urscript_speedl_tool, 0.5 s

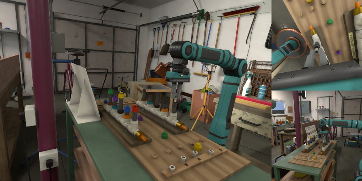R 212 192 777, 0 100 0, -94 0 -34, 17. Camera 376, 1 22 98, 100 -6 0

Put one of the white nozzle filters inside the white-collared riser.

speedl(in_tool([-0.001, 0.000, 0.039, 0.00, 0.00, 0.00]), a=5)
rq_move(223)
